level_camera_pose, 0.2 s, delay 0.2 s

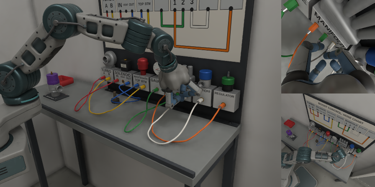R 137 340 806, 34 87 36, 78 -5 -62, 30, tips 0 -29 159, -8 0 146, 0 20 124, -21 0 124. Base. Camera 431, -2 36 93, 100 5 0
R534585452534587536578495438030t500500500i500500500m500500500r500500500 B500500500

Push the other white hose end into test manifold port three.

R533581450534587536578495438033t500498503i507500504m500501501
